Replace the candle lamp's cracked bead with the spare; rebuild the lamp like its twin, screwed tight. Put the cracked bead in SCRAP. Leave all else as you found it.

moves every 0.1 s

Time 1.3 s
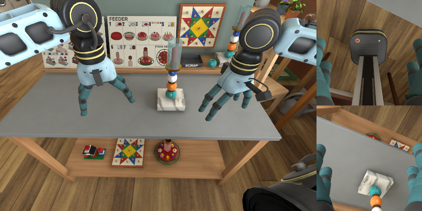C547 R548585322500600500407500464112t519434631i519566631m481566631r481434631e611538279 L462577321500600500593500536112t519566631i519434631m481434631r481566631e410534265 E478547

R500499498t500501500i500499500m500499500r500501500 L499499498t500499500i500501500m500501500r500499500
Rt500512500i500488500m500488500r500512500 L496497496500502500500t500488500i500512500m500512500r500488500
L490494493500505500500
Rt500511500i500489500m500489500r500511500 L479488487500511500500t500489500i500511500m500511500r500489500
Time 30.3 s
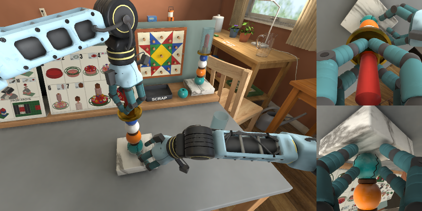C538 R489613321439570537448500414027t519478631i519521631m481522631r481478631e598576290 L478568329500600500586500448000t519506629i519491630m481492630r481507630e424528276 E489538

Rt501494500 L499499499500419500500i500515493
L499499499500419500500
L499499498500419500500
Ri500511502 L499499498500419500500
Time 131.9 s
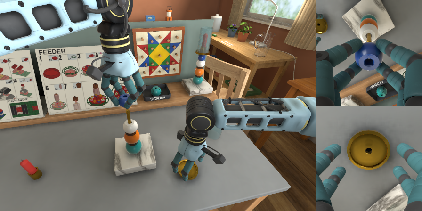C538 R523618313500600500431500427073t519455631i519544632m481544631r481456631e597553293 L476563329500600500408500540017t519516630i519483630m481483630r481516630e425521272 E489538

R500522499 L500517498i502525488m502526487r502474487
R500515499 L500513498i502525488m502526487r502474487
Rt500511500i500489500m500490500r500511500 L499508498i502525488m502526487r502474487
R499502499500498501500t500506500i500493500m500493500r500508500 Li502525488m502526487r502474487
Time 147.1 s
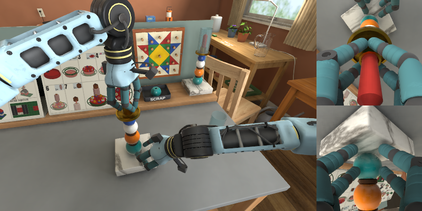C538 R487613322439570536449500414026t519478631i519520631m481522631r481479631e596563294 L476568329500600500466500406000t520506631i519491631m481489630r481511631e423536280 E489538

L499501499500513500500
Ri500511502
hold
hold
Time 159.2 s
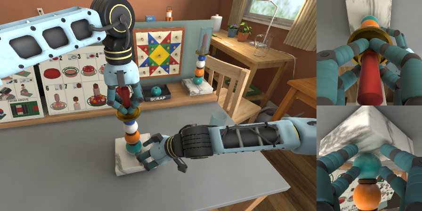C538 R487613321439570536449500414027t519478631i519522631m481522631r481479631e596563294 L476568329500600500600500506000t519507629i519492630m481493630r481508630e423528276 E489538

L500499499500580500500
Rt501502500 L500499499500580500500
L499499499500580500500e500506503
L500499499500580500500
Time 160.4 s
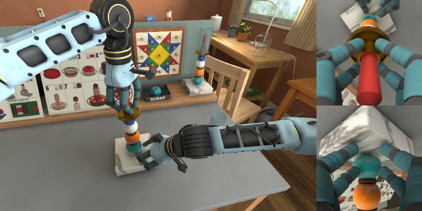C538 R487613321439570536449500414027t519479632i519522631m481522631r481479631e596563294 L476568329500600500467500406013t519515630i519486630m481486630r481513630e422534279 E489538

L500500499500437500500t500504501i500495501m500495501r500505501
Ri500496499 L500500500500428500500t500501500i500499500r500501500e502491497
Rt501501499 L499500500500425500500t500499500m500501500
L499500500500424500500
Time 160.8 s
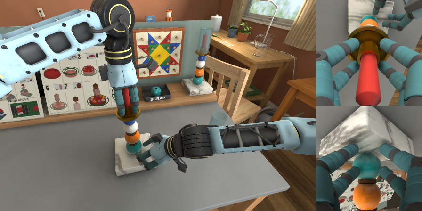C538 R487613321439570536449500414027t519478632i519521631m481522631r481479631e596563294 L476568329500600500532500405026t518521631i519479631m481479631r481521631e423532278 E489538

L499500499500424500500
Ri500497499 L500500499500423500500
L500500499500423500500
L500499499500423500500e502490495
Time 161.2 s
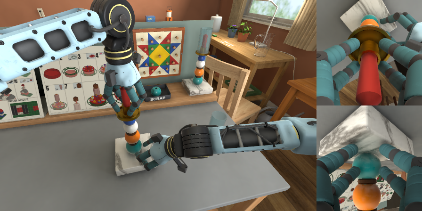C538 R487613321439570536449500414027t519478631i519521631m481522631r481479631e596563294 L476568329500600500592500460025t518520631i519480631m481480631r481520631e423530277 E489538

L499500499500423500500
Ri500497500 L499499499500424500500
L500500499500424500500
Rt501501500i500498500 L500500500500423500500
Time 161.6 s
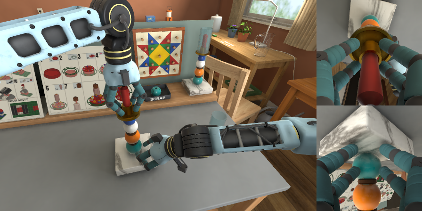C538 R487613321439570536449500414027t519478631i519521631m481522631r481479631e596563294 L476568329500600500586500551025t518520631i519480631m481480631r481520631e423526276 E489538

L500500500500423500500
L499500500500423500500e504488494
L499499499500423500500
L500500499500424500500
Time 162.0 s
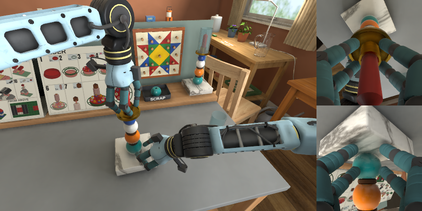C538 R487613321439570536449500414027t519478631i519521631m481522631r481479631e596563294 L476568329500600500520500598025t518520631i519480631m481480631r481520631e424523274 E489538

Rt501501501 L500499499500424500500
Ri500499500 L499500500500424500500
L499500500500423500500
L499500500500423500500e509487492
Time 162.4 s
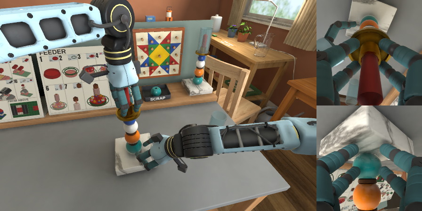C538 R487613322439570536449501414027t519479631i519522631m481522631r481479631e596563294 L476568329500600500441500581025t518520631i519480631m481480631r481520631e426520272 E489538

Rt501500500 L500500499500423500500
L500499499500423500500
L499499499500423500500t500495500i500505500m500505500r500495500
Ri500499500 L499499500500423500500
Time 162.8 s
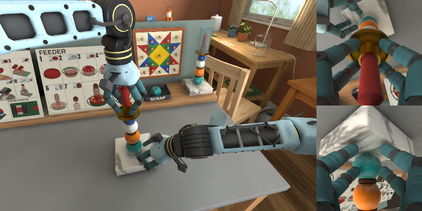C538 R487613322439570536449501414027t519478631i519522631m481522631r481479631e596563294 L476568329500600500400500510023t518519631i519480631m481481631r481519631e429515269 E489538

Rt501500500 L499500500500427500500t500495500i500505500m500505500r500495500
L499499500500447500500t500495500i500505500m500505500r500495500
Rt501499500 L499500499500469500500t500495500i500505500m500505500r500495500
Lt500495500i500505500m500505500r500495500
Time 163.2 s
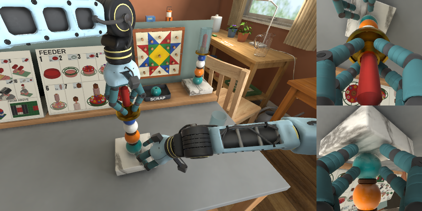C538 R487613322439570536449500414027t519478631i519521631m481522631r481479631e596563294 L476568329500600500415500448010t518513631i519487631m481486631r481513631e431513267 E489538

L499500499t500499499i500501499m500502499r500498499
Lt500497498i500506497m500507497r500494497
Ri500500501 Lt500494497i500510495m500511495r500490495
L500500499500504500500t500492496i500514494m500515493r500487494
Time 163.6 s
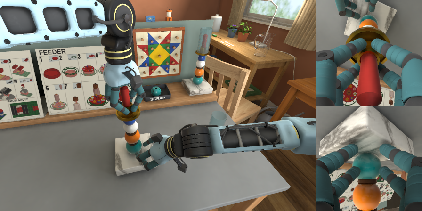C538 R487613321439570536449500414027t519478631i519521631m481522631r481479631e596563294 L476568329500600500417500444006t518510630i519489630m481488631r481511630e431513267 E489538

L500499499500525500500t500489495i500517492m500519491r500483492
L499499499500548500500i500517492m500518491
L499499499500567500500t500489495i500518490m500519490r500481490
Ri500501500 L499499499500576500500t499489495i500519490m500520489r500480490
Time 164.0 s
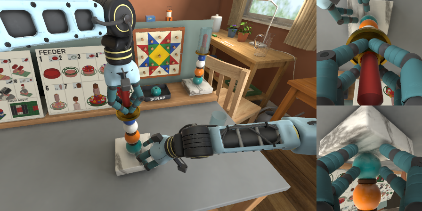C538 R487613321439570536450500414027t519478631i519521631m481522631r481479631e596563294 L476568329499600500404499471000t519506629i519492629m481491630r481508629e430514268 E489538

L499499499500579499500t499488494i500521488m500523487r500478488e491511508
L499499499500580500500t499487493i500523487m500524486r500476486
Ri500501501 L499499499500580500500
L499499499500580500500
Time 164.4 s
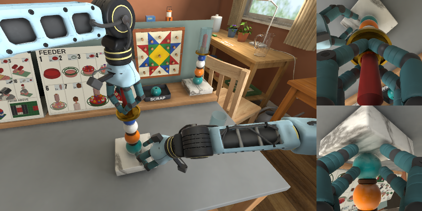C538 R487613321439570536449500414027t519479631i519522631m481522631r481479631e596563294 L476569329500600500422500562000t519505628i519493629m481493629r481507629e427518271 E489538

L499499499500580500500
L499499499500580500500
Rt501498501 L499499499500580500500
L499499499500580500500
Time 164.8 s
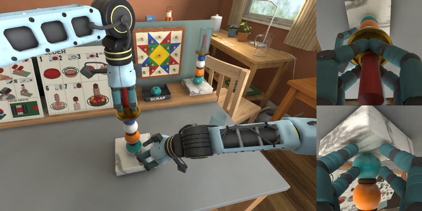C538 R487613321439570536449500414027t519478631i519522631m481522631r481479631e596563294 L476569329500600500497500600000t520505628i519493629m481494629r481507629e425523273 E489538

L499499499500580500500e497510505
L499499499500581500500
L499499499500581500500
Ri500502500 L500499499500581500500
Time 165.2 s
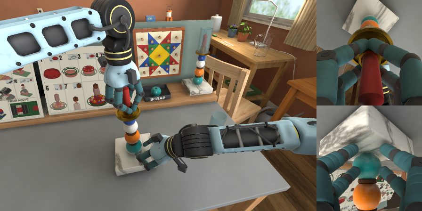C538 R487613321439570536449500414027t519478631i519521631m481522631r481479631e596563294 L476569329500600500575500566000t520505628i519493629m481494629r481507629e423526275 E489538

L500499499500580500500
L500499499500580499500
Ri500502501 L500499499500580499500
Rt500497501 L500499499500581500500e500507503
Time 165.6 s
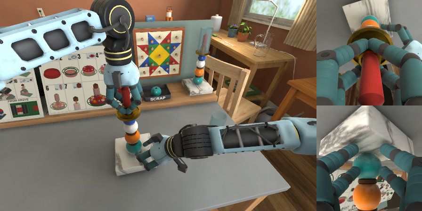C538 R488613321439571536449500414027t519479631i519522631m481522631r481479631e596563294 L476569329500600500599500485000t520505628i519493629m481494629r481507629e423530277 E489538

L500499499500581500500
L500498498500581500500
L500499498500580500500
L500499498500580500500
